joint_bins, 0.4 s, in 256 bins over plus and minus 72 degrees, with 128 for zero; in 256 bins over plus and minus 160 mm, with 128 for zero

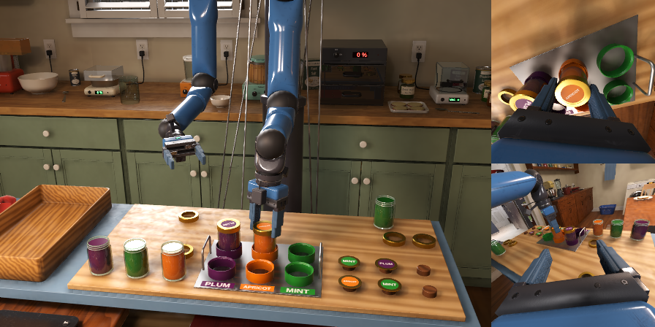R joints -30 -4 84 86 -40 87, 429 154 184, 33 93 -17, 94 -33 0, 86. L joints 41 13 81 3 -90 -31, 436 507 99, 10 2 -99, -16 99 0, 59. Torso joints 832. Base. Camera 1239 1386 731, -60 -71 -36, -76 65 -2

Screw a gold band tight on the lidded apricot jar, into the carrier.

128 128 128 128 128 128 233 128 128 128 128 128 128 201 128 128 128 128
